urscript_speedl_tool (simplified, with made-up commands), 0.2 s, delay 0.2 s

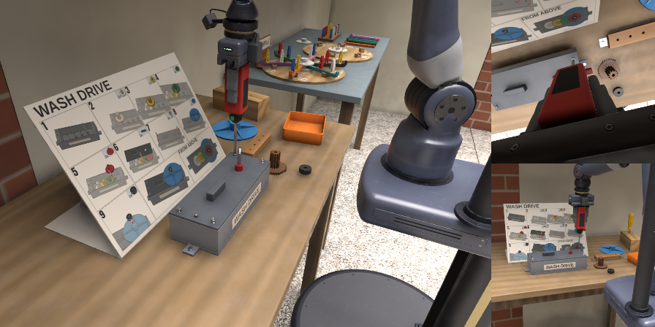R -7 270 752, -2 100 1, 38 -1 93, 42. Base. Camera 493, 2 51 86, 100 -4 0

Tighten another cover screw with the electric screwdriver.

speedl(in_tool([0.004, -0.073, -0.083, 0.00, 0.00, 0.00]), a=5)
rq_move(181)
set_base([0.000, 0.000, 0.00])
